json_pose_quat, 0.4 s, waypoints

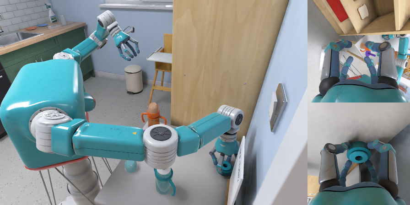R 599 -399 22, -4 -20 -98, 54 -83 15, 57, tips 0 -35 123, 36 0 123, 0 36 123, -36 0 123. L 402 180 299, 46 -44 -77, 76 -25 60, 46, tips 0 29 123, 30 0 123, 0 -30 123, -29 0 123. Base. Camera 202 -782 657, 25 79 -56, 95 -32 -3
{"right": {"position": [0.599, -0.399, 0.022], "rotation": [0.092, 0.955, 0.278, -0.048], "gripper": 0.057, "thumb": [0.000, -0.035, 0.123], "index": [0.036, 0.000, 0.123], "middle": [0.000, 0.036, 0.123], "ring": [-0.036, 0.000, 0.123]}, "left": {"position": [0.402, 0.180, 0.299], "rotation": [0.332, 0.788, 0.513, 0.078], "gripper": 0.046, "thumb": [0.000, 0.029, 0.123], "index": [0.030, 0.000, 0.123], "middle": [0.000, -0.030, 0.123], "ring": [-0.029, 0.000, 0.123]}, "base": [0.000, 0.000, 0.000]}

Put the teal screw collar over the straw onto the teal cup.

{"right": {"position": [0.599, -0.398, 0.020], "gripper": 0.037, "thumb": [0.000, -0.014, 0.116], "index": [0.006, 0.000, 0.112], "middle": [0.000, 0.007, 0.112], "ring": [-0.007, 0.000, 0.112]}, "left": {"position": [0.401, 0.180, 0.299], "ring": [-0.030, 0.000, 0.124]}, "base": [0.000, 0.000, 0.001]}
